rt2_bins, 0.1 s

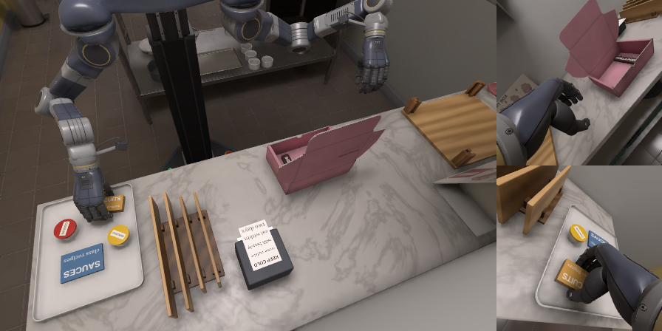R 414 -317 839, 2 -1 -100, 98 -19 2, 52, tips 15 7 124, 21 75 126, 4 73 125, -13 74 122, -28 90 109. L 328 540 1007, 16 -6 -99, -93 34 -17, 42, tips 15 -18 124, 21 -75 126, 4 -76 125, -13 -76 122, -27 -78 109. Base. Camera 858 -52 1567, -52 20 -83, 33 94 3

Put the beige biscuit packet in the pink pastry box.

0 128 128 128 128 128 128 134 128 126 128 128 127 128 128 127 128 128 126 128 128 128 128 128 128 128 128 128 128 144 128 128 128 128 128 128 128 128 128 128 128 128 128 128 128 128 128 128
